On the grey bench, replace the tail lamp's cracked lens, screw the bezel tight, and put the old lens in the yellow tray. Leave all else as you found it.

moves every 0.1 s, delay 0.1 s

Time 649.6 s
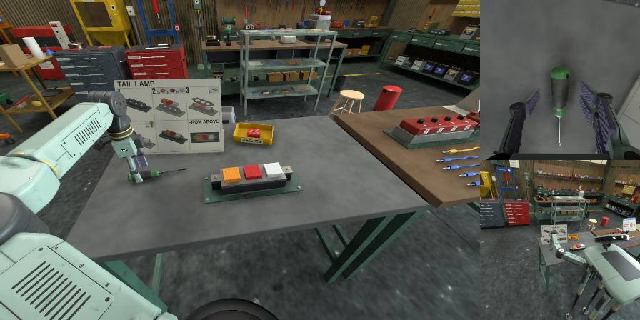C539 R415611374500600500469500595066e420557284 E493540

R500510500
hold
hold
hold
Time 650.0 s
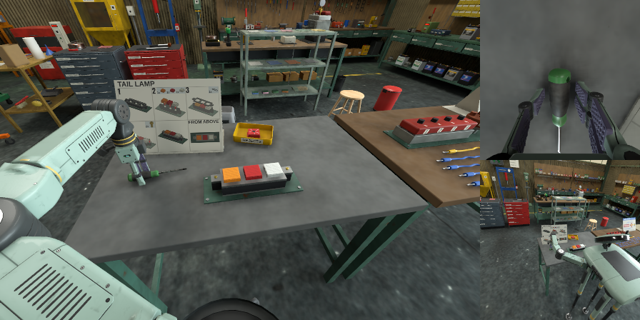C539 R415616374500600500469500595054e420559284 E493540

hold
R500500500500500500474
hold
hold
hold
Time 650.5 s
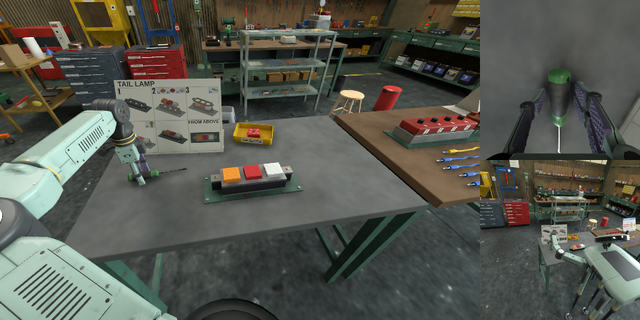C539 R415616374500600500469500595047e420559284 E493540

hold
hold
hold
R500500500500500500494
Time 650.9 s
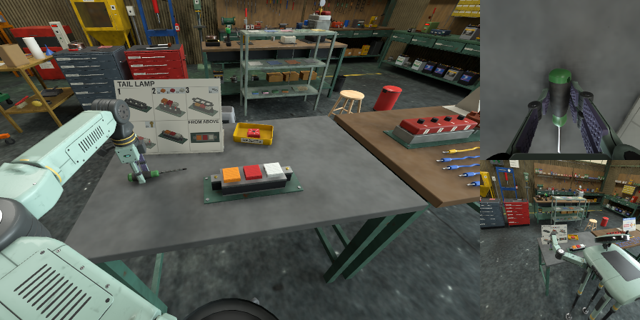C539 R415616374500600500469500595033e420559284 E493540

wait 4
R500495500
R501489500
R503480499502502501500
R506474499504505503500
